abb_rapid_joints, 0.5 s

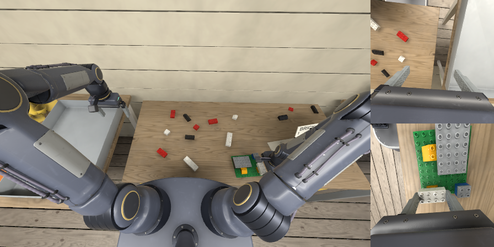R joints 36 41 -17 119 -21 7 57, 272 -427 47, 0 0 -100, 99 11 0, 62. L joints 1 18 -14 98 -17 60 -6, 436 344 308, 0 0 -100, 0 100 0, 110. Torso joints 574. Base. Camera 43 1 835, 55 1 -83, 2 -100 0
T_ROB_R: MoveAbsJ [35.9,41.0,-17.0,119.2,-21.0,6.7,57.2], vmax, fine, tool0;
T_ROB_R: g_MoveTo 62.4;
T_ROB_L: MoveAbsJ [1.0,18.2,-14.4,98.0,-17.3,60.3,-6.5], vmax, fine, tool0;
T_ROB_L: g_MoveTo 110.0;
Set_torso [574.2];
Set_base [0.0,0.0,0.0];

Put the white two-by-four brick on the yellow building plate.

T_ROB_R: MoveAbsJ [36.8,42.8,-16.7,118.5,-20.7,5.0,57.2], vmax, fine, tool0;
T_ROB_R: g_MoveTo 52.6;
Set_base [0.1,-0.2,0.0];
